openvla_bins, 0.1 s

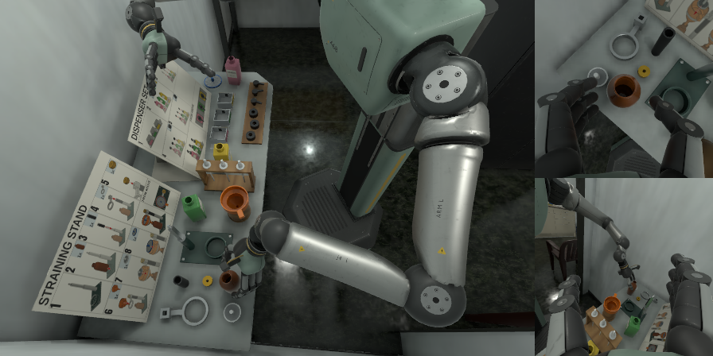R -206 -242 705, 54 78 -32, -79 34 -51, 126, tips 0 -75 145, 23 74 147, 0 74 147, -23 74 147. L -93 269 818, -44 67 60, -53 -73 43, 76, tips 0 48 145, 23 -46 147, 0 -46 147, -23 -46 147. Base. Camera 1794, -6 -47 -88

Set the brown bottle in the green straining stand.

128 128 128 128 128 128 255 128 128 128 128 128 128 128 128 128 128 128 128 126 132 133 128 128 128 142 128 128 128 128 129 128 128 129 128 128 129 128 128 128 128
